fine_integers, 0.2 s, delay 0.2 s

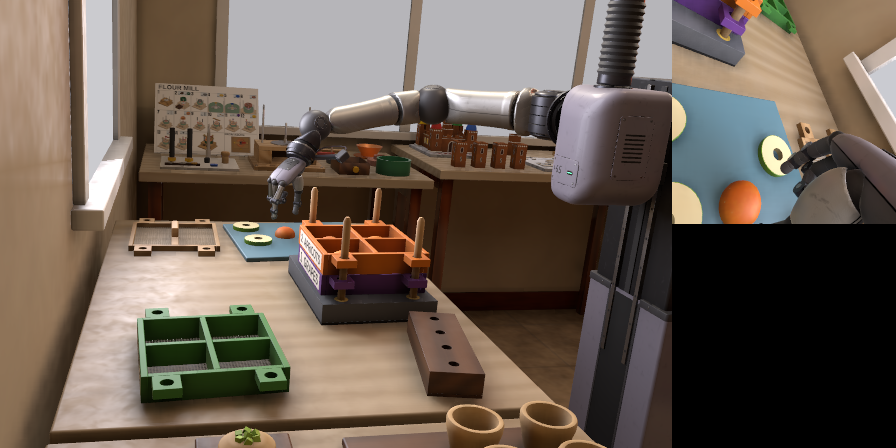R 619 -242 64, 0 -1 -100, 77 64 0, 36, tips 12 6 104, 12 73 105, 5 36 62, -8 34 55. Base. Camera 857 1185 420, -23 -94 -25, -97 22 7
61908,-24160,6369,13381,28398,-70,3606,1231,599,10425,1199,7318,10518,516,3613,6239,-820,3379,5528,0,0,0

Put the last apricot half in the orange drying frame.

61939,-24188,3715,13379,28397,-71,3641,1241,566,10425,1202,7338,10517,518,3614,6250,-820,3365,5490,1,0,0
